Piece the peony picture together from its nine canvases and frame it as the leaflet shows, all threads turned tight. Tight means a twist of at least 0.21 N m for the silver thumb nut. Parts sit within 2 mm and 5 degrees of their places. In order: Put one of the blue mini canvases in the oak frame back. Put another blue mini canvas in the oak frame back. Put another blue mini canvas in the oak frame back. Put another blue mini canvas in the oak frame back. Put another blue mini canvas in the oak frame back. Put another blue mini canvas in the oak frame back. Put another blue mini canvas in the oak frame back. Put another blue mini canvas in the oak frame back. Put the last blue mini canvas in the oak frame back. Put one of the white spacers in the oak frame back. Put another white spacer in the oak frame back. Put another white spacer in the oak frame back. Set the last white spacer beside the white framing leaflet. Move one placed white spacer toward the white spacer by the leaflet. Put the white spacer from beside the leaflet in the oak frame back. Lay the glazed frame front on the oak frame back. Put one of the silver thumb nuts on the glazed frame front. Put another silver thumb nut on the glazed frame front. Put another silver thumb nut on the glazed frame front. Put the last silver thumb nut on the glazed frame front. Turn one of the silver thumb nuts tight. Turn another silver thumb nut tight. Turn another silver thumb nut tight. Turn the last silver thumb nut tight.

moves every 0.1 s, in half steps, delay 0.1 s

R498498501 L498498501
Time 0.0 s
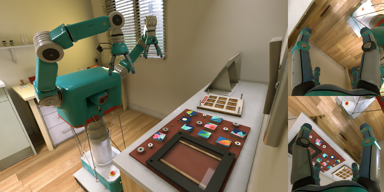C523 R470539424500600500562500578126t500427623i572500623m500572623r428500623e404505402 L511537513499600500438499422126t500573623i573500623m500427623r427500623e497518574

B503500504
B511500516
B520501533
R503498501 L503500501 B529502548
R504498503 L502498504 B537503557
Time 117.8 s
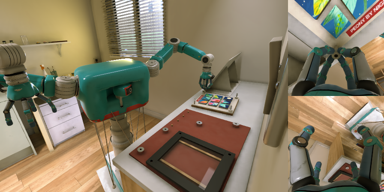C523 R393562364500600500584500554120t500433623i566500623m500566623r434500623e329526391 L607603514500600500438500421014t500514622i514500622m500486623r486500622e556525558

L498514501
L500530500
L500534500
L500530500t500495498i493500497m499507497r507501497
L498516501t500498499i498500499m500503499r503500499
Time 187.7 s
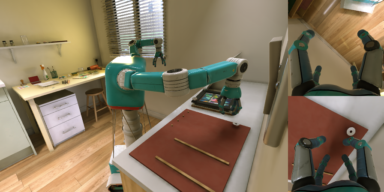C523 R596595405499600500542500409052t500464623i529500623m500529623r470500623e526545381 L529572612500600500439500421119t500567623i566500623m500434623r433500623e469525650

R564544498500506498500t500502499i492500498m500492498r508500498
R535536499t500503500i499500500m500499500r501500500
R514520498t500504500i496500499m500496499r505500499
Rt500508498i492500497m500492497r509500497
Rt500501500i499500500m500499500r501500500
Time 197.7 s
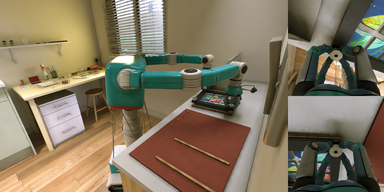C523 R617605437500600500401500484025t500481622i519500622m500519622r481500622e549554413 L608604514500600500552500414023t500519622i518500622m500482622r482500622e554552563

Rr513500494
R498496500500508500500t500506498i491500496m500493497r508500497 L498498500500506500500t500490495
R498496500500548500500e498494499 L498498500500548500500
R498496500500592500500 L498496500500592500500
R498496500500612500500m500492497 L498496500500612500500
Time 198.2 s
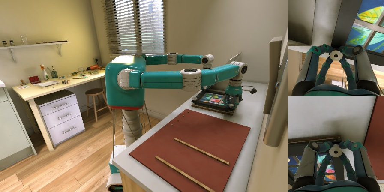C523 R617605437501600500400501509025t500481622i519500622m500519622r481500622e549553413 L608604514500600500529500404023t500518622i518500622m500482622r482500622e554552563

R496496501500616502500 L496496501500616500500
R496496499502616501500e500496498 L496496501500616500500
R496496499500616500500t500507497i490499496m500491496r510499496 L496496501500616500500
R496496499500616500500t500508496i488499495m500489495r511499495 L496496499500616500500
R496496499500616502500t500509496i487499494m500488494r513499494 L496496499500616500500
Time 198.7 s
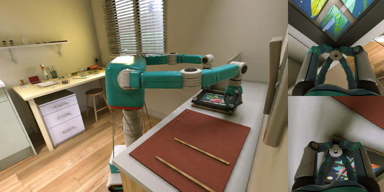C523 R617605437501600500463500593025t500481622i519500622m500519622r481500622e549553413 L608604514500600500428500430023t500518622i518500622m500482622r482500622e554552563

R496496499500616502500t500510496i486499494m500487494r514499493 L496496499500616500500
R498496499500616500500t500507497i490499495m500490495r511499495e500498500 L496496501500616500500t500493497i490501496m500510496r510501496
R498496499500616500500t500502499i496500499m500497499r504500499 L496496501500616500500t500498499i496500499m500503499r503500499
R496494499500610502500t500499500i501500500m500501500r499500500 L496496501502610500500t500501500i501500500m500499500r499500500
R496496499500568502500t500497500i502500500m500502500r497500500 L496496501502568500500t500502500i502500500m500498500r498500500
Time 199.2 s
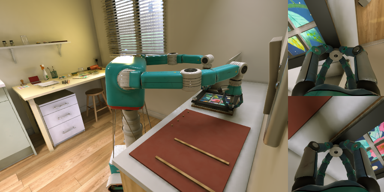C523 R617605437500600500565500576025t500481622i519500623m500520623r480500623e549553413 L608604514500600500405500532024t500519622i519500623m500481623r481500623e554552563

R498496500500514500500t500496500i503500500m500503500r497500500 L496496501500516500500t500503500i503500500m500497500r497500500
R498496500500456498500i503500500r497500500 L498498499500454500500t500504500i503500500m500497500r496500500
R498496500500408498500e500494498 L498498499500408500500m500498499r497500500
R498496499500388500500t500498500i503500500m500502500r498500500 L498496499500388500500i502500500m500498500r497500500
R498496500500384500500m500502500r498500500 L499496502500384500500t500502500i502500500m500498500r498500500
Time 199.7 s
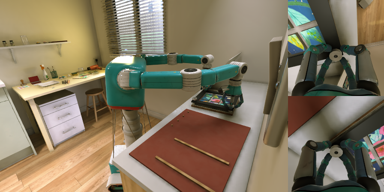C523 R617605437500600500552500585033t500477622i522500623m500523623r477500623e549553413 L607604514500600500401499516032t500523622i522500623m500478623r478500623e554552563

R498498500500384500500i502500500m500502500 L498498500500384500500i502500500r498500500
R498498500500384498500t500499500i502500500 L500498500500384498500i502500500m500498500
R499496502500384498500t500499501e500496500 L498496500500384498500t500501501m500498501
R498496500500384500500 L498496500498384500500
R500496500500384500500 L498498500498384500500
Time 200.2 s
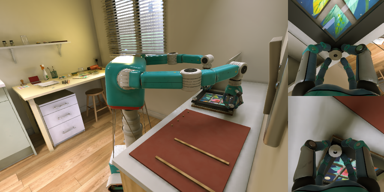C523 R617605437500600500439500579037t500475623i525500623m500525623r475500623e549553413 L607604514500600500450500413037t500525623i525500623m500475623r475500623e554552563

R498498500500384500500t500504500i497500500m500497500r503500500 L498498500500384500500t500496500i497500500m500504500r503500500
R498496500500384498500t500511500i489500500m500490500r511500500 L498496500500384500500t500489500i490500501m500511500r510500501
R498496499500392498500t500504499i495500499m500495499r505500499e499496496 L498496499500392498500t500496499i495500499m500506498r504500499
R498496499500434500500t500506497i490500496m500490496r510500496 L498496500500434500500t500498500i498500500m500503500r502500500
R498496500500478500500t500509494i488500493m500487493r513500493 L499496502500478500500t500499499i498500499m500501499r503500499
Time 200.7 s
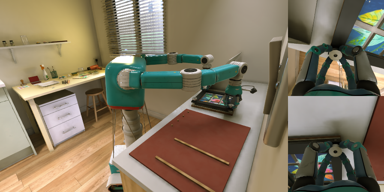C523 R617605437500600500401500488026t500479623i519500623m500519623r480500623e549553413 L607605514500600499548499412026t500520623i521500623m500480623r481500623e555552564

R498496500500496500500t500508496i491500495m500491495r510500495 Lt500493498i492500498m500508498r508500498
Rt500505498i494500498m500495498r507500497 Lt500489496i486500495m500513495r513500495
Ri495500498
hold
hold
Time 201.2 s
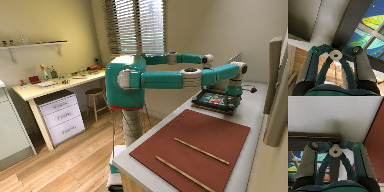C523 R617605437500600500401500484024t500480622i518500621m500518621r481500622e549553413 L607604514500600499552499414023t500519623i519500623m500482623r482500623e555552564

R498494500
L496496501
hold
hold
R496494501500548500500 L496496501502548500500t500488495i485500493m500514493r514500493
